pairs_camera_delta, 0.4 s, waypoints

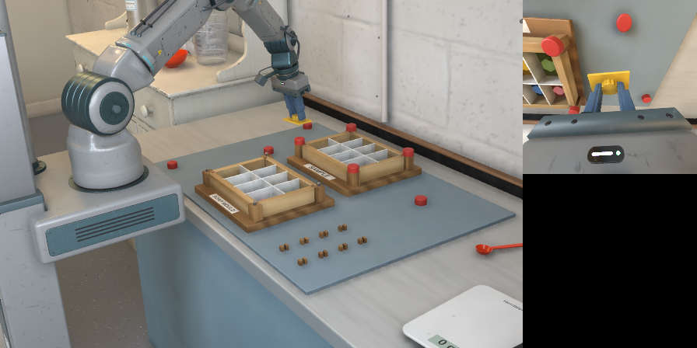R 100 -167 1983, 23 84 49, -61 -26 75, 26. Base. Camera 742, -5 -92 -39

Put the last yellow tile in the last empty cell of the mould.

position x=-52 y=+46 z=-103 rotation rx=-3.3 ry=-27.2 rz=-9.3 grip=-10 | base forward=+0 left=+0 turn_left=+0.0
